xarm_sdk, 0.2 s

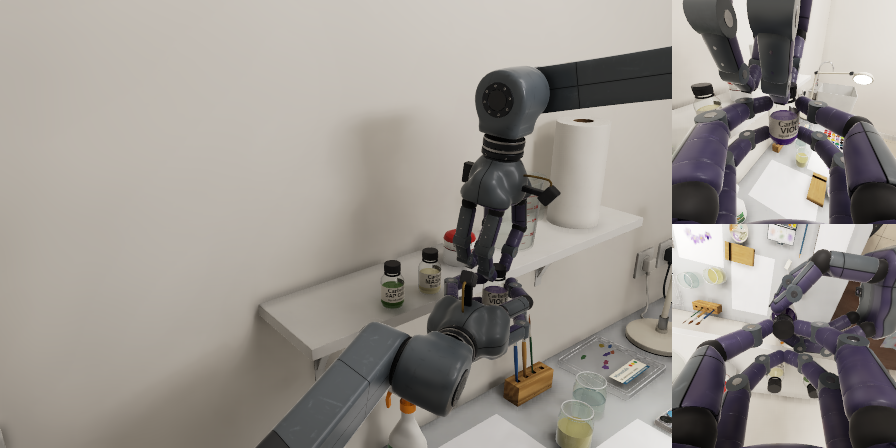R 646 -377 1288, 9 2 -100, -24 97 0, 20, tips 24 -20 175, 22 19 175, -22 5 175, -22 -7 175. L 623 -378 1240, 43 -90 -6, -90 -43 0, 26, tips 22 23 175, 22 -23 175, -22 -26 175, -22 25 175. Camera 62 287 1696, 78 -51 -36, -56 -83 -3
right.set_servo_cartesian([646.3, -377.1, 1287.7, 180.0, 5.1, -166.1])
right.set_gripper_position(111)
right.move_thumb(23.8, -19.8, 174.5)
right.move_index(22.1, 19.1, 174.9)
right.move_middle(-22.1, 5.4, 175.0)
right.move_ring(-22.1, -6.7, 174.8)
left.set_servo_cartesian([623.0, -377.9, 1239.5, 179.2, -86.7, -63.5])
left.set_gripper_position(149)
left.move_thumb(22.4, 22.6, 175.4)
left.move_index(22.1, -23.1, 174.7)
left.move_middle(-22.1, -25.5, 174.5)
left.move_ring(-22.1, 25.1, 175.1)

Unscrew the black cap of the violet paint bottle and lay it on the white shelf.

right.set_servo_cartesian([645.6, -376.2, 1288.4, 180.0, 5.1, -162.6])
right.set_gripper_position(27)
right.move_thumb(22.1, 10.1, 159.3)
right.move_index(25.1, -23.9, 150.0)
right.move_middle(-22.1, -37.3, 144.1)
right.move_ring(-22.1, 33.9, 145.2)
left.set_servo_cartesian([621.5, -378.3, 1239.8, 179.1, -86.7, -64.1])
left.set_gripper_position(64)
left.move_thumb(21.5, -8.3, 160.0)
left.move_index(24.1, 18.9, 153.8)
left.move_middle(-20.1, 18.0, 152.9)
left.move_ring(-20.1, -20.9, 148.1)
